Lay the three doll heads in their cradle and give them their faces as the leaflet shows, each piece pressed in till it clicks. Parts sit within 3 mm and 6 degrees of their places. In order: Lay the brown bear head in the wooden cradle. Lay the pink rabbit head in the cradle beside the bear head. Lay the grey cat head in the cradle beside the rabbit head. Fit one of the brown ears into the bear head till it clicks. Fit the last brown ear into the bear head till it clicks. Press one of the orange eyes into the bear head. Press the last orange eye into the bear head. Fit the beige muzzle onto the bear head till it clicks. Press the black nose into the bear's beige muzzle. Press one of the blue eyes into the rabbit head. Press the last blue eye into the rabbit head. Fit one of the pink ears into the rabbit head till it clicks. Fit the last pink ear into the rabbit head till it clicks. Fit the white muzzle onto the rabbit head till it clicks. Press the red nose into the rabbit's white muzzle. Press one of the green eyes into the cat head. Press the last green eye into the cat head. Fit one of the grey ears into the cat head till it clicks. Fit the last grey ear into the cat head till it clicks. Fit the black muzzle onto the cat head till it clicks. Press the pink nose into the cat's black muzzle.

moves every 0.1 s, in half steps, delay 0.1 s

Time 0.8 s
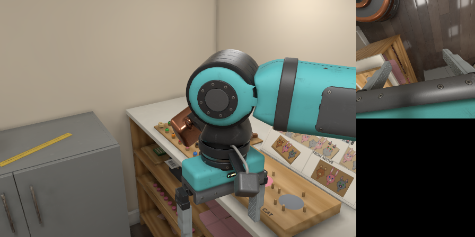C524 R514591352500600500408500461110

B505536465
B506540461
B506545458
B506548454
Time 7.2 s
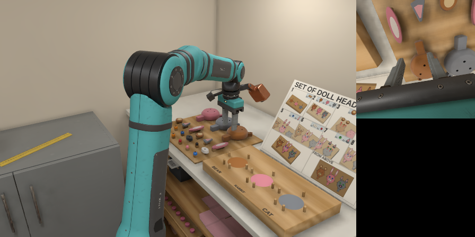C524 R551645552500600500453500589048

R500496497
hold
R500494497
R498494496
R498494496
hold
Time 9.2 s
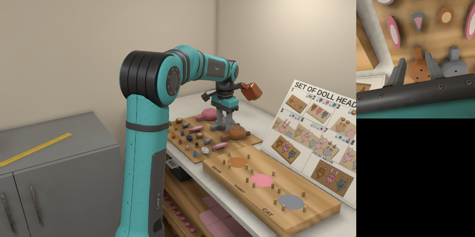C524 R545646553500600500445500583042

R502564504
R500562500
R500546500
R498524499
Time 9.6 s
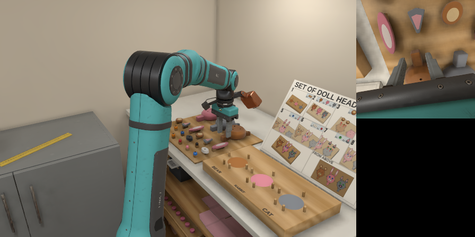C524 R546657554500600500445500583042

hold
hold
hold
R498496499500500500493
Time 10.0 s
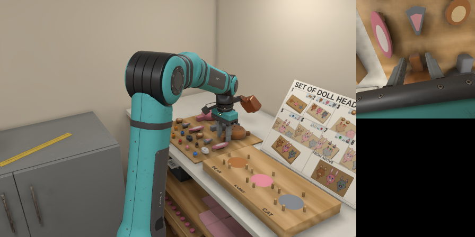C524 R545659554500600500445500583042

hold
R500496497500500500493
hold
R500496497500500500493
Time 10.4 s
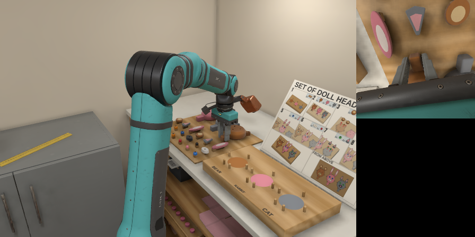C524 R546659554500600500445500583028

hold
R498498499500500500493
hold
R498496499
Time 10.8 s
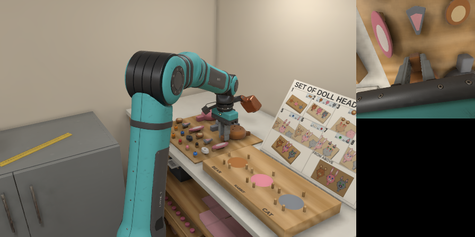C524 R545659554500600500445500583021

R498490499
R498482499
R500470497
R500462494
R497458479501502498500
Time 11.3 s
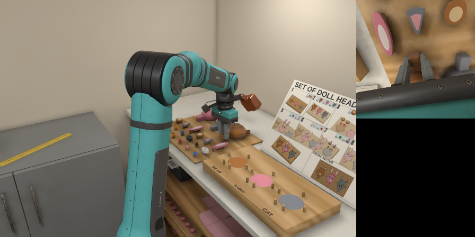C524 R545656554500600499445500583021

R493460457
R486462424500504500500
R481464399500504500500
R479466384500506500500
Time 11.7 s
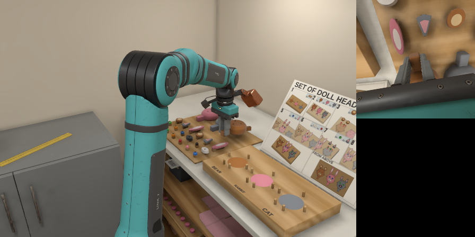C524 R544649545500600500446500584021

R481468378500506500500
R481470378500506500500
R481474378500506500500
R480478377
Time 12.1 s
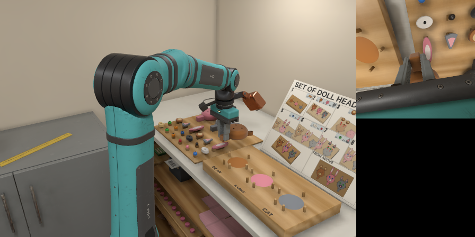C524 R541644524500600501449500586021

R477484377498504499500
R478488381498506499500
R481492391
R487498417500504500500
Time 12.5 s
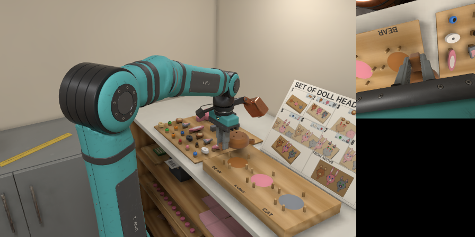C524 R537642502500600501452500588021

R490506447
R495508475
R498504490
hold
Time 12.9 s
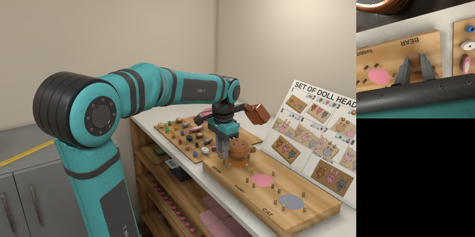C524 R535643493500600501453500588021

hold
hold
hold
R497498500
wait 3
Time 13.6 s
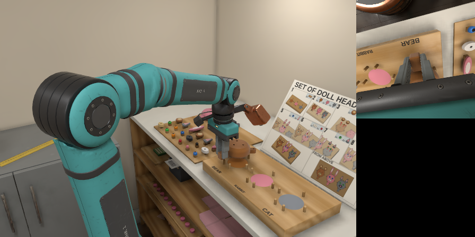C524 R535643493500600500453500588021

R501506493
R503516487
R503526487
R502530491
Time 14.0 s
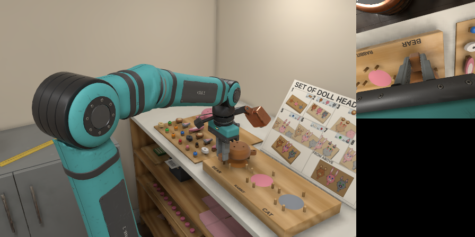C524 R536646492500600501453500588021

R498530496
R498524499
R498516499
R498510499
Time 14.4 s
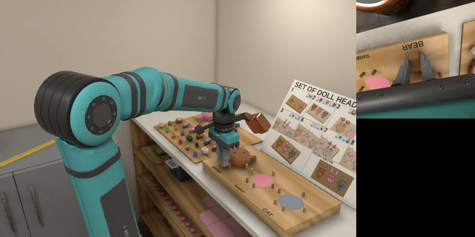C524 R536651492500600500453500588021

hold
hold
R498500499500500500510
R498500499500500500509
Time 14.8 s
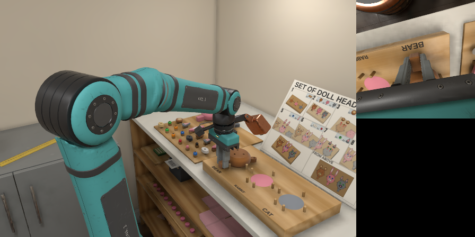C524 R536651492500600500453500588022

hold
hold
R498496499
R498484499
R498468499
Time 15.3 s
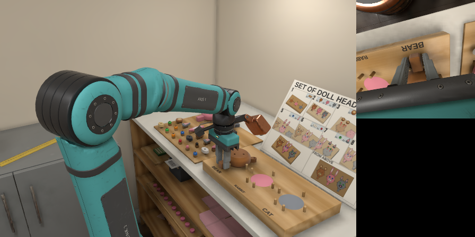C524 R536651492500600500453500588030

R498450499
R497440503
R496448529
R492466562500500500518
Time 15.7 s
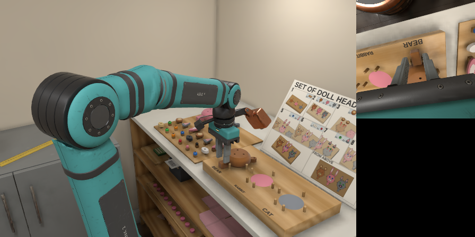C524 R536643492500600500453500588030

R489486596
R484496616
R482502625
R482502627
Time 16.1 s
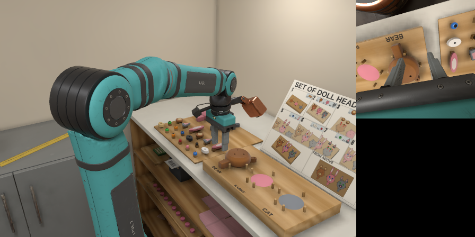C524 R534640509500600500453500588048

R482504627
R482504627
R482504627
R484502629
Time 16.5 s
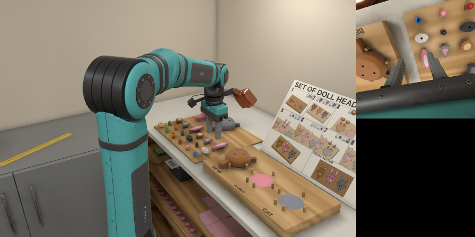C524 R531641533500600500453501588048

R484502629
R482502627
R484502626
R484502626
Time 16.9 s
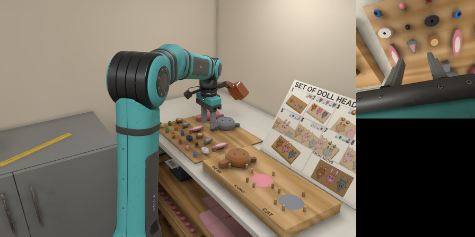C524 R528642556500600500453501588048

R485502627
R482502627
R484502626
R484502626
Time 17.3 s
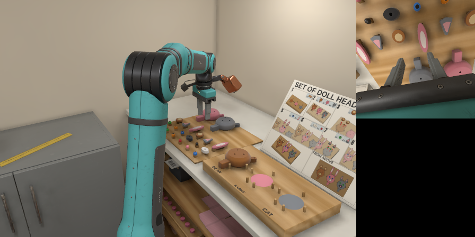C524 R526643580500600500453500588048

R485504622
R484506613
R488510585
R492512552
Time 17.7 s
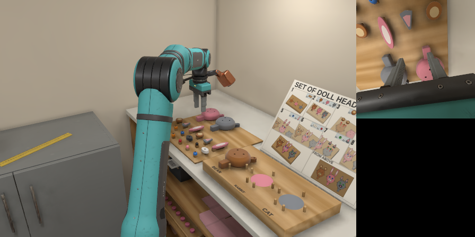C524 R523644602500600500453500588048

R496508523
hold
hold
hold
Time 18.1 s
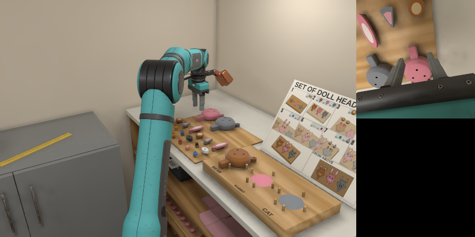C524 R523646607500600500453500588048

hold
hold
hold
R498496496
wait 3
R500508494500500500494
R501522490
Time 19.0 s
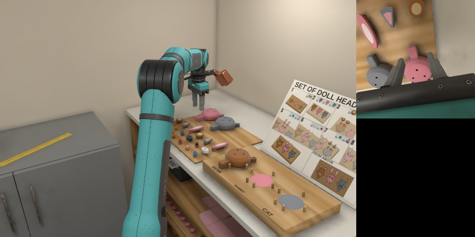C524 R523646607500600500453500588047

R502544486
R502560489
R501558493
R500544497
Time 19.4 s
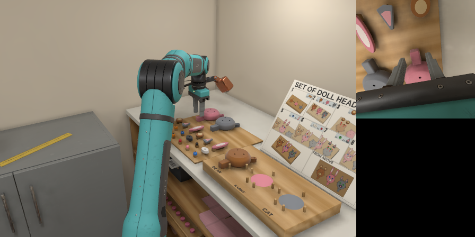C524 R523656605500600500453500588042

R498522496
hold
hold
hold
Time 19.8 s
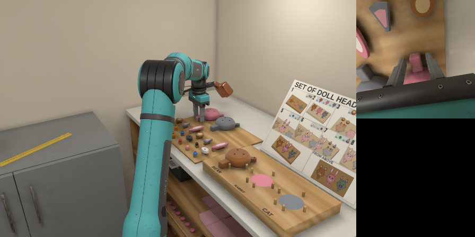C524 R523659605500600500453500588042

R498496499500500500493
hold
hold
R500496497500500500493
hold
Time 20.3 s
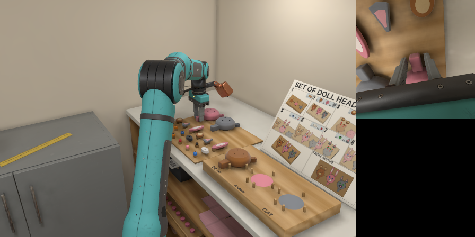C524 R523659605500600500453500588028

R500496497500500500493
hold
R498498499500500500493
hold
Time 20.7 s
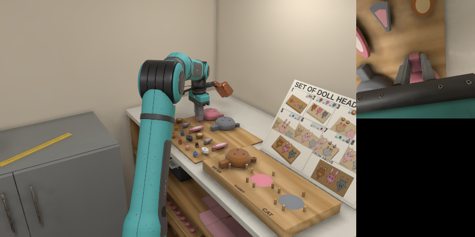C524 R523659605500600500453500588021

R498498499500500500493
R498492499500500500504
R498486499
R500474497
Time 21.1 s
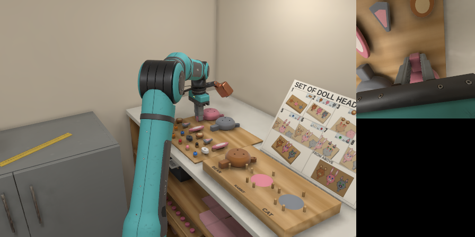C524 R523658605500600500453500589021

R500466497
R501454490
R502446476
R509444447
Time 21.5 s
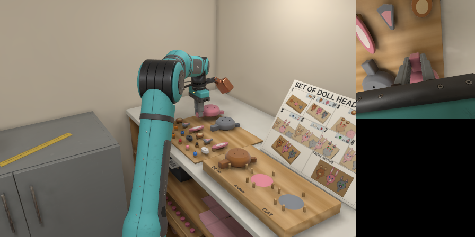C524 R523652603500600500454500589021

R516452414
R521466386
R523476375
R522484374
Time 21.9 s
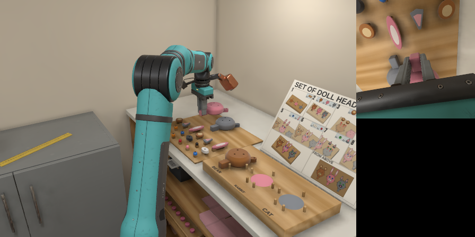C524 R527645586500600500454500589021

R523484375
R523486375
R525484373
R523484372
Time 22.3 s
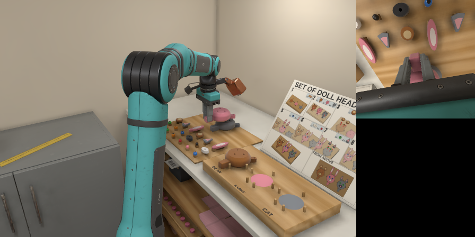C524 R531643563500600500454500589021

R523484372
R523484372
R525486373
R525486373
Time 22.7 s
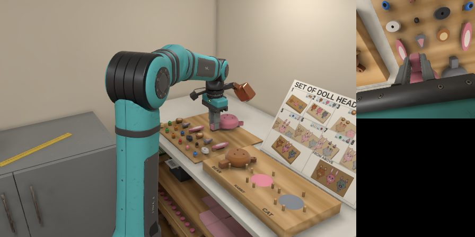C524 R535641540500600500454500589021

R525486373
R523486372
R523486372
R523490372
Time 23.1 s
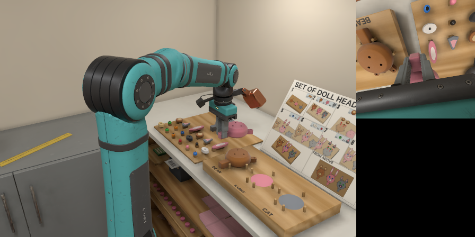C524 R540639517500600500454499589021

R525492373
R525496373
R525496373
R525498373
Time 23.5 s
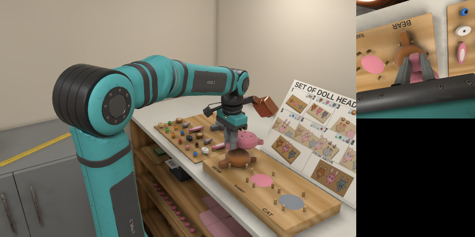C524 R544639495499600500454499589021

R525498373
R525502376
R523506382
R518516402
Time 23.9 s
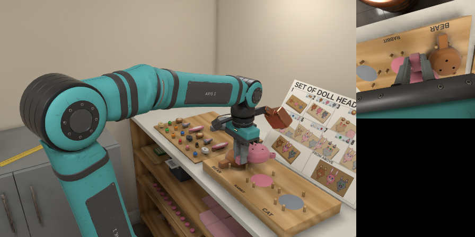C524 R549639472499600501454499589021

R512520434
R507520464
hold
hold
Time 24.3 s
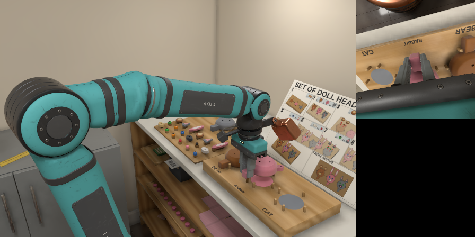C524 R550643464500600500453500589021

hold
hold
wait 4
R497508500
R497516500
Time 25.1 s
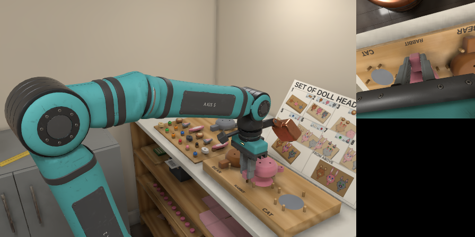C524 R550643464500600500454500589021

R497526500
R500530500
R498530499
R498526499
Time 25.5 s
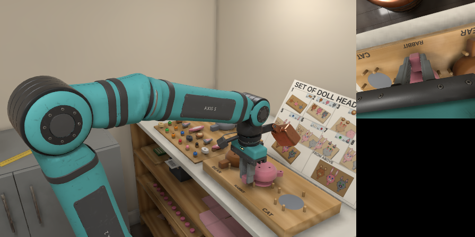C524 R550649464500600500453500589021

R497516500
R498508499
R498502499
R498500499
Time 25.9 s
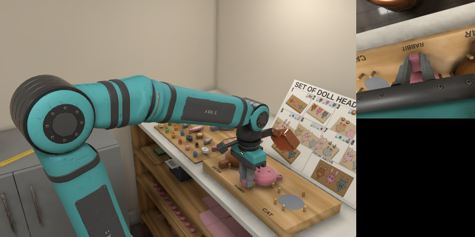C524 R550651464500600500453500589021

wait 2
R498500499500500500510
R498500499500500500509
R498500499
hold
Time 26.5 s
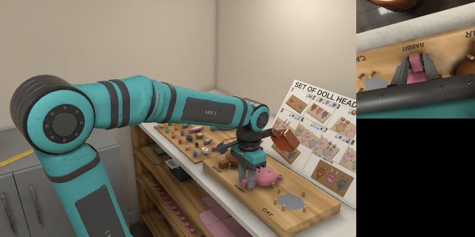C524 R550651464500600500453500588030

R498492499
R498478499
R498458499
R497442500
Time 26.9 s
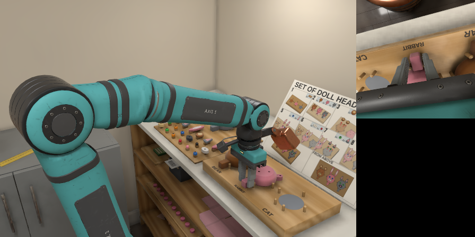C524 R550648464500600500453500589030

R496442517
R494456547
R490474582500500500518
R487490607
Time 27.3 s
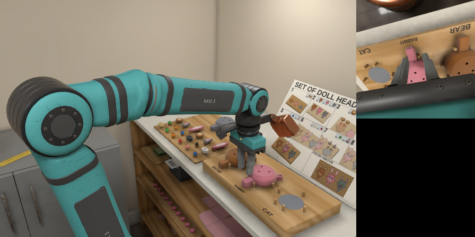C524 R550640471500600500453500589038

R482496622
R481500629
R481500632
R481500632
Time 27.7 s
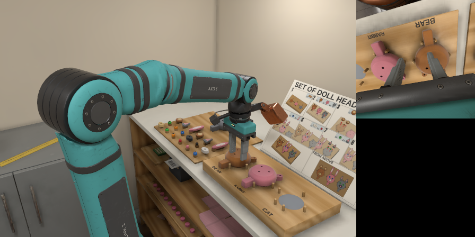C524 R547640494500600499454501589048

R483500630
R483502630
R483504630
R483504630
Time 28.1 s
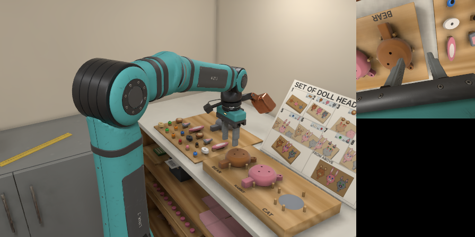C524 R544640517500600499454501589048

R483504630
R484504629
R484506629
R482506627
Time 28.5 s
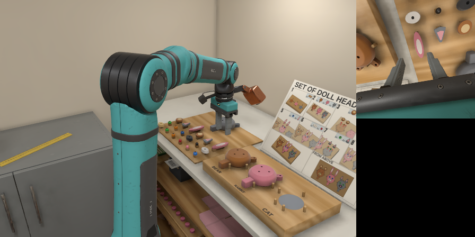C524 R541642541500600499453501589048

R482504627
R482504627
R484504626
R485506622
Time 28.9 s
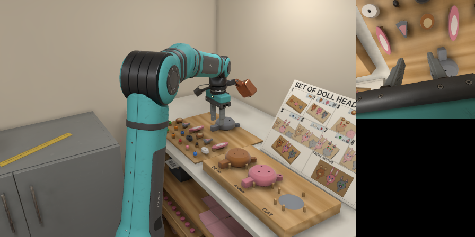C524 R538643565500600499453501589048

R486508602
R490514570
R493512539
hold
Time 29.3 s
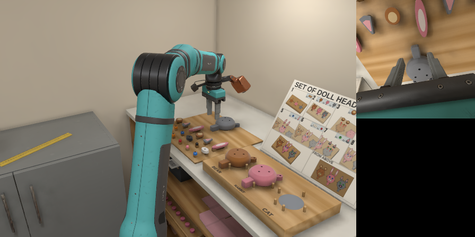C524 R537646580500600499454501589048

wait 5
R500496497
hold
hold
R499508492500500500494
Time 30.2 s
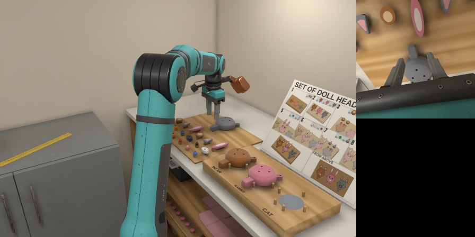C524 R537646580500600500454500589048

R500522487
R502546486
R500560487
R501558493
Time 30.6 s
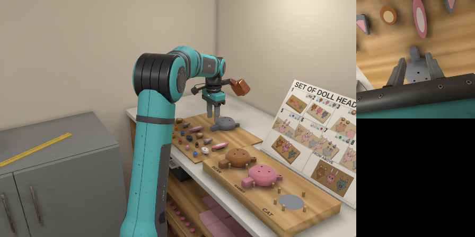C524 R537651579500600500454500589042

R500544494
R500522497
hold
hold
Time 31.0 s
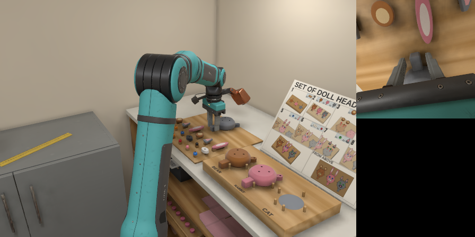C524 R537659578500600500454500589042

hold
R498498499500500500493
hold
hold
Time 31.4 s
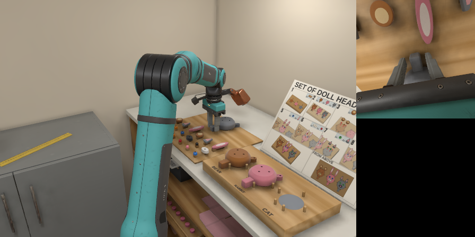C524 R537659578500600500454500589035

R500496497500500500493
hold
R500496497500500500493
hold
